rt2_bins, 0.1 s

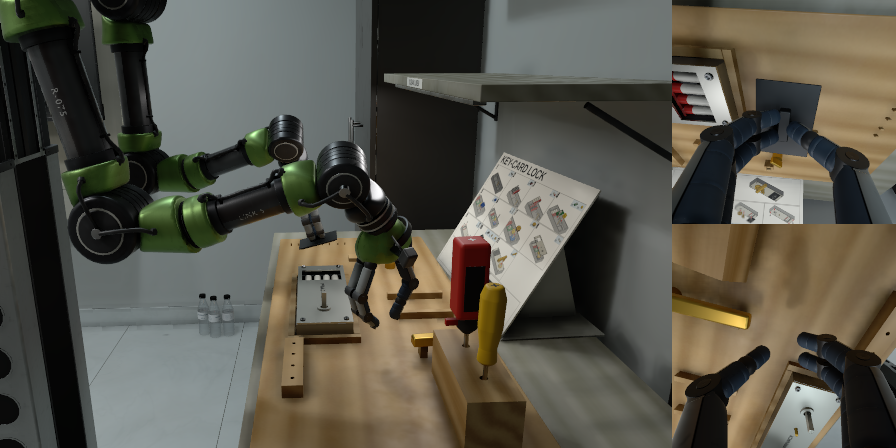R 554 -248 94, 0 0 -100, -91 -42 0, 28, tips 0 -23 145, 12 22 147, -12 22 146. L 461 182 99, 25 -7 -96, 5 100 -5, 6, tips 0 11 144, 12 -12 146, -12 -12 146. Base. Camera 439 -1056 465, 5 96 -27, 100 -5 0

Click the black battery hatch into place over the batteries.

0 128 128 128 128 128 128 198 128 128 128 128 128 128 128 128 128 128 123 130 111 117 157 255 128 128 128 128 128 128 128 128 128 128 128 128
